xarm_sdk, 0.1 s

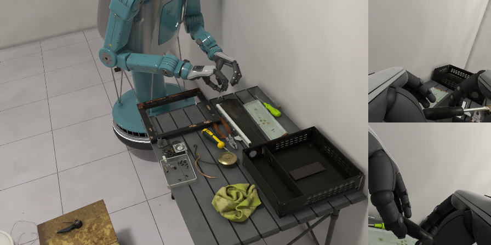R 496 -225 120, 63 11 -77, 77 -2 63, 15, tips 15 28 125, 20 56 126, 4 58 125. L 491 -179 116, 21 -82 -53, -98 -17 -12, 32, tips 15 -24 124, 21 -71 125, 4 -72 126. Camera 947 -1327 906, -39 68 -62, 90 43 -10
right.set_servo_cartesian([495.5, -225.2, 119.6, 140.4, -5.8, 93.0])
right.set_gripper_position(129)
right.move_thumb(14.7, 27.5, 124.8)
right.move_index(20.5, 56.2, 125.7)
right.move_middle(4.1, 57.9, 125.2)
left.set_servo_cartesian([491.4, -178.6, 115.8, -167.2, -57.3, -90.8])
left.set_gripper_position(288)
left.move_thumb(15.3, -23.6, 123.9)
left.move_index(21.1, -70.7, 124.9)
left.move_middle(4.2, -71.5, 125.7)

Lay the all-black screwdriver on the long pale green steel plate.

right.set_servo_cartesian([495.5, -225.1, 119.5, 140.4, -5.8, 93.0])
right.set_gripper_position(4)
right.move_thumb(15.9, 40.8, 121.7)
right.move_index(20.0, 47.3, 122.6)
right.move_middle(4.3, 54.6, 124.0)
left.set_servo_cartesian([491.6, -179.7, 115.2, -167.2, -57.3, -90.9])
left.set_gripper_position(294)
left.move_thumb(15.4, -22.6, 124.0)
left.move_index(21.0, -71.2, 125.0)
left.move_middle(4.2, -71.5, 125.8)
